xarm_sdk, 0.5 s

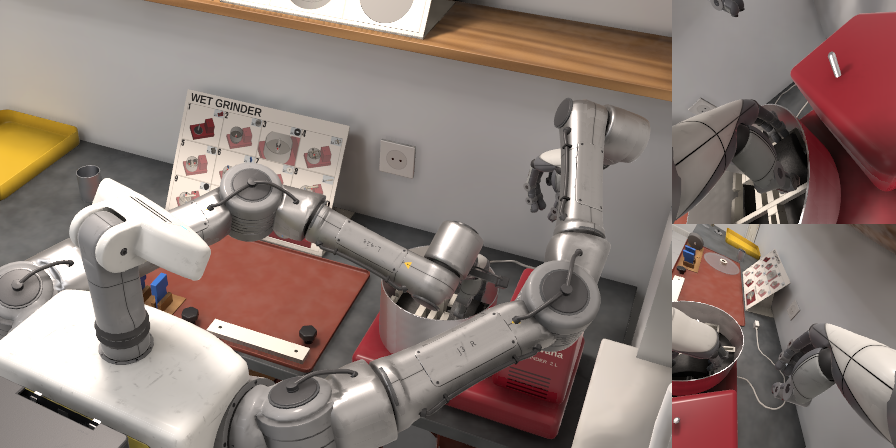R 776 -355 319, 0 0 -100, 53 85 0, 20, tips 16 33 134, 26 69 135, 7 69 135, -11 43 72. L 648 -271 151, -2 3 -100, -100 -6 1, 58, tips 12 -12 134, 26 -87 136, 7 -87 135, -11 -45 62. Base. Camera -511 -596 1197, 72 37 -59, 46 -89 1
right.set_servo_cartesian([775.6, -354.9, 319.1, 180.0, 0.0, 148.2])
right.set_gripper_position(161)
right.move_thumb(15.6, 32.8, 134.2)
right.move_index(25.6, 68.5, 135.3)
right.move_middle(7.2, 68.7, 135.2)
right.move_ring(-11.0, 43.3, 71.6)
left.set_servo_cartesian([647.5, -271.2, 150.9, 179.2, 1.8, -86.9])
left.set_gripper_position(478)
left.move_thumb(12.3, -12.3, 134.0)
left.move_index(25.6, -86.7, 135.6)
left.move_middle(7.5, -86.9, 135.2)
left.move_ring(-11.1, -45.5, 62.3)
base.move(0.0, 0.0, 0.0)

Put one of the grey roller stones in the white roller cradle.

right.set_servo_cartesian([775.8, -355.0, 319.0, 180.0, 0.1, 148.1])
right.move_thumb(16.2, 32.8, 134.3)
right.move_index(25.6, 69.3, 135.3)
right.move_middle(7.1, 69.1, 135.2)
left.set_servo_cartesian([649.5, -270.9, 149.7, 179.2, 1.9, -85.9])
left.set_gripper_position(358)
left.move_thumb(8.4, -18.3, 133.6)
left.move_index(25.3, -83.4, 134.6)
left.move_middle(6.9, -84.6, 134.8)
left.move_ring(-11.1, -45.9, 61.9)
